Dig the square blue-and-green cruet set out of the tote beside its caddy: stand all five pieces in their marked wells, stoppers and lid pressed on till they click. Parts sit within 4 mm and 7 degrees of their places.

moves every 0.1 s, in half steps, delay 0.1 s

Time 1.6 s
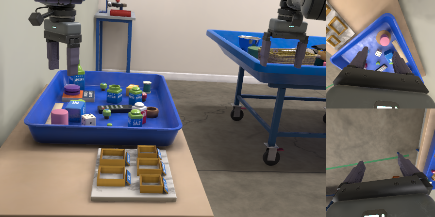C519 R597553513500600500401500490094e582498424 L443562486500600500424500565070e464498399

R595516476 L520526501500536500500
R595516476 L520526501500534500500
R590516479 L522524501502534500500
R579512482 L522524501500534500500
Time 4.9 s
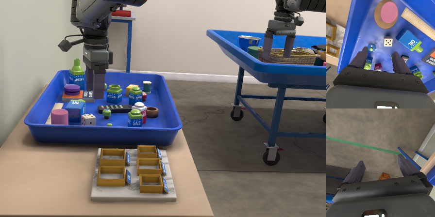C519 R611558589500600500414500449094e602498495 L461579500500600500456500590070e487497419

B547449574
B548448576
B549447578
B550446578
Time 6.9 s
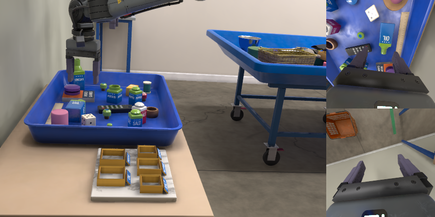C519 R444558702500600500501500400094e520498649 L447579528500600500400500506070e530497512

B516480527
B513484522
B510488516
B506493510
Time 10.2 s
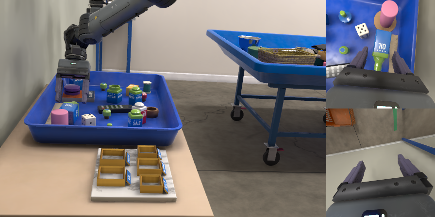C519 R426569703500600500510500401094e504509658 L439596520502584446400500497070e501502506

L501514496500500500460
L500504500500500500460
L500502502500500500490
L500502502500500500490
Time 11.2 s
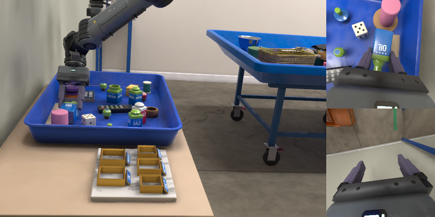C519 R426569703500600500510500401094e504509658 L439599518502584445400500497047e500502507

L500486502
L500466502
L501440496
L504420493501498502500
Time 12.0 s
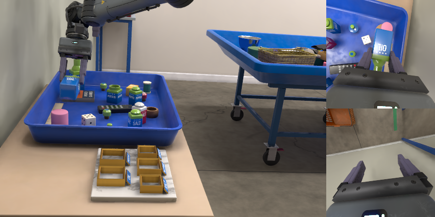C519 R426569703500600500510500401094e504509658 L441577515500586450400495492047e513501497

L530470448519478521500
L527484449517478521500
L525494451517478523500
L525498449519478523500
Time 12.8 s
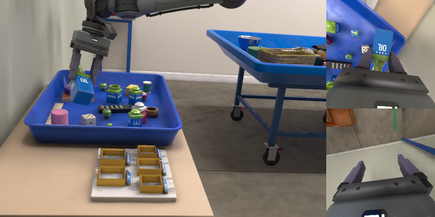C519 R426569703500600500510500401094e504509658 L454569492481595475416471454047e551499507

L529496443519478521500e501518620
L528496445519478521500e478516596
L529496441517476521500e465516566
L529496443517476521500
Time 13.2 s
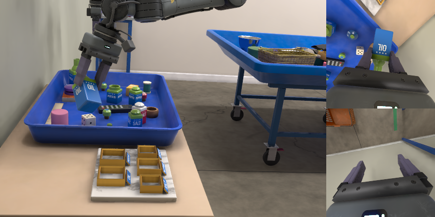C519 R426569703500600500510500401094e504509658 L460569480468593485431466436047e552503531

L528496445517478521500
L528496445519478521500
L526494445519478521500
L526494445519478521500
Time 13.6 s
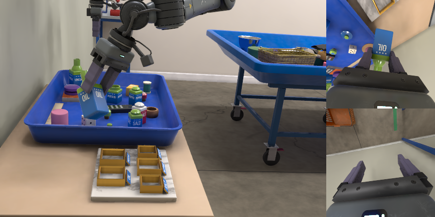C519 R426569703500600500510500401094e504509658 L466568468454589492449467421047e545506535

L526494445519478521500
L527494443519480523500
L527494443517480523500
L529494443517478521500
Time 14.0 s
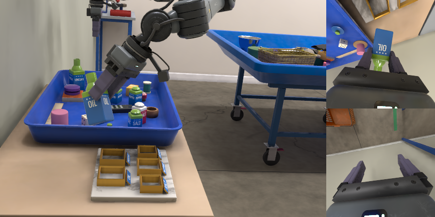C519 R426569703500600500510500401094e504509658 L472567456441580496468472409047e544506526

L527494443519478521500e516488451
L527494443519478521500e527482443
L529496441519478521500e524480444
L529502441519478521500
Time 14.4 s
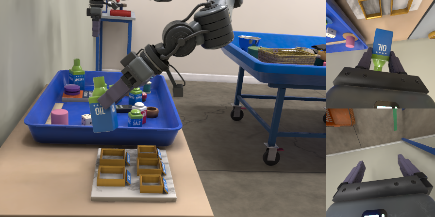C519 R426569703500600500510500401094e504509658 L478566443429570496488483402047e547503516

L529516441519478521500
L526530445517478521500
L521546456515484516500
L514558470510488511500
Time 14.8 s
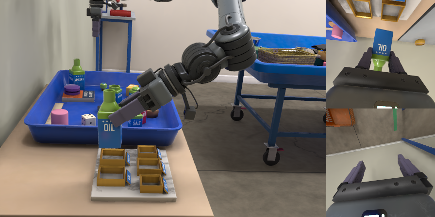C519 R426569703500600500510500401094e504509658 L484571431419558493506496400047e547499503

L508554484507492506500
L505544495
L505524497500500500500
hold
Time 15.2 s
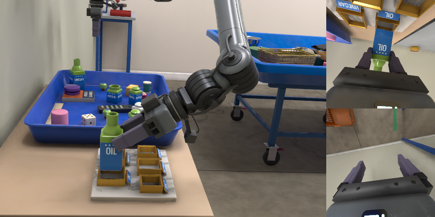C519 R426569703500600500510500401094e504509658 L485582428417555492510500401047e541493487

hold
hold
L490512506503500503500e481482468
L500520500501498502500e464468448
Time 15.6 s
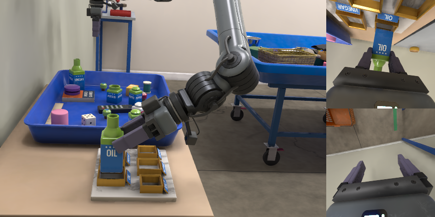C519 R426569703500600500510500401094e504509658 L485583428417555492510501400047e540492485

L514520485499498498500e483480471
L510522492500500498513e510498500
L498522508e499504504
L497520505e479500495
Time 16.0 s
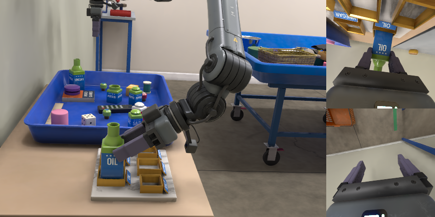C519 R426569703500600500510500401094e504509658 L486588428417555492510501401047e536488479

L498512500500500500500
R500500500
L501502502
hold
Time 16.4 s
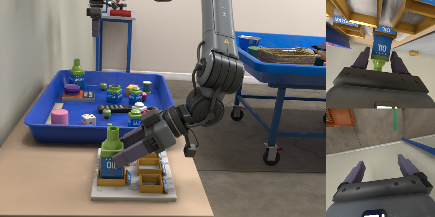C519 R426569703500600500510500401094e504509658 L486590428417555492510501401060e533488478

hold
L500500500
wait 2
L510488502e529502509
L519474505e564508526
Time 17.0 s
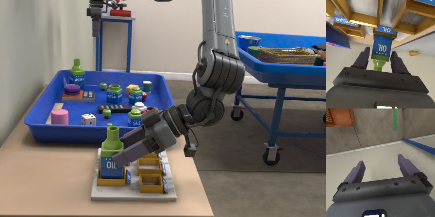C519 R426569703500600500510500401094e504509658 L486590428417555492510501401060e534488478

L533460508e586514550
L541448510500502500500
L532448529499506498510
L511454556496510493500e568522597
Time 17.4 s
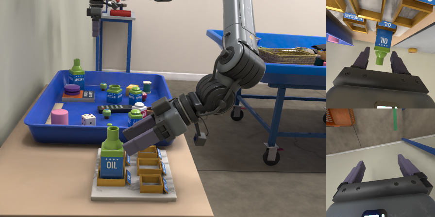C519 R426569703500600500510500401094e504509658 L492582429417555492510501400060e550490488

L492466582493512488500
L472484596491516485500
L457494598491518485500
L450498601493518486500
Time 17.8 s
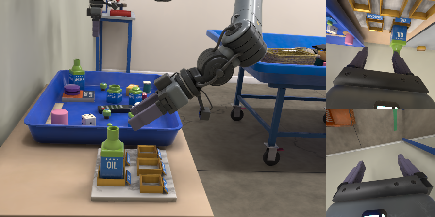C519 R426569703500600500510500401094e504509658 L492575445422563497500496400070e563495509

L454500602493516486500
L456500602493516486500e502510565
L456500600492518484500e498508559
L454500600492518484500e497504553
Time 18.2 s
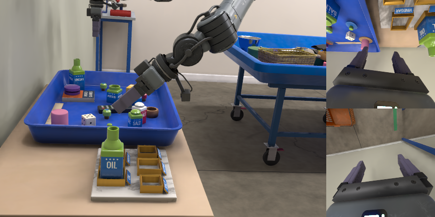C519 R426569703500600500510500401094e504509658 L482574467430571503487491401070e565497524

L457500598493518486500e496504549
L458500601493518486500
L458498601492516484500
L457498598492516484500
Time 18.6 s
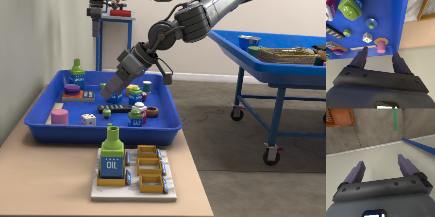C519 R426569703500600500510500401094e504509658 L472574490440580507472488405070e564498536

L457500598494518484500
L459500599494518484500e482504541
L459500599492516484500
L457500598492516484500
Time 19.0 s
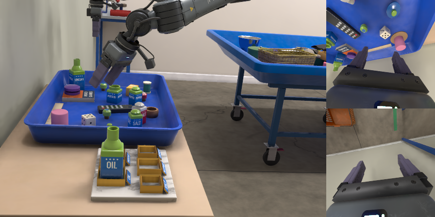C519 R426569703500600500510500401094e504509658 L462574511452587509459487410070e561498545

L457498597493518486500
L457498597493518486500
L459498599492516484500
L459498599492516484500
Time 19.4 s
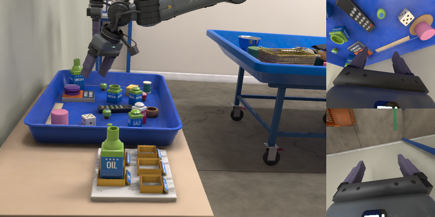C519 R426569703500600500510500401094e504509658 L453574533463593510446487417070e557500546

L459498597492516484500
L459498599494516484500
L459498599494518484500
L459498599492518484500
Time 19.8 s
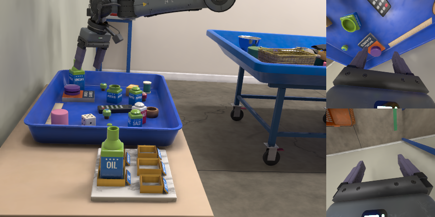C519 R426569703500600500510500401094e504509658 L444574555477597508434490425070e544506533

L459496597492518484500
L459496597494518484500
L460496595494516484500
L464496586493514486500
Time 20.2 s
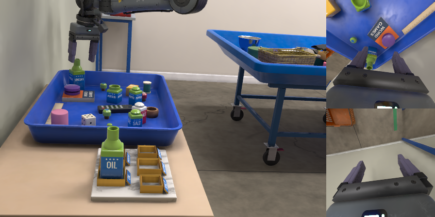C519 R426569703500600500510500401094e504509658 L435573576490599504424495435070e521509534

L470496571495512488500
L479498552498510491500
L485498533500506494500
L494500515
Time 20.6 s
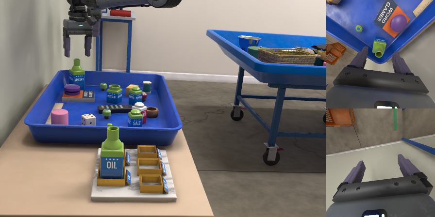C519 R426569703500600500510500401094e504509658 L428573592499600500418499443070e505506544

hold
hold
hold
hold
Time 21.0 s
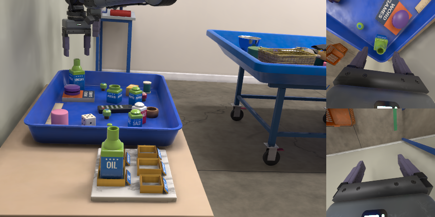C519 R426569703500600500510500401094e504509658 L427573594500600500417500444070e503506546

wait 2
L500514500
L502532499500500502500e498500493
L502548500e493500496
L500560498
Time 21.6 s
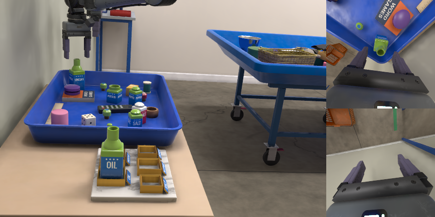C519 R426569703500600500510500401094e504509658 L427576594500600500417500444070e503506546

L500560500
L500554500500500500460
L500542500500500500460
L500530500502500500460
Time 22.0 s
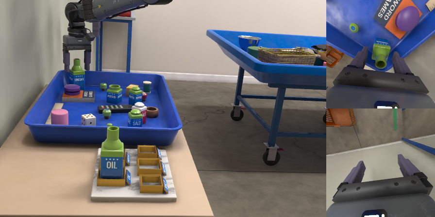C519 R426569703500600500510500401094e504509658 L427589593500600500417500444070e500505547

L498514500
hold
L500500500500500500460
L500500500498500500490
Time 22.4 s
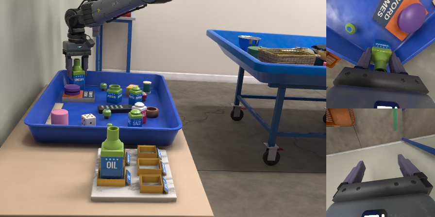C519 R426569703500600500510500401094e504509658 L427593593500600500417500444047e499504548

L500500500500500500490
L500500500500500500490
hold
hold
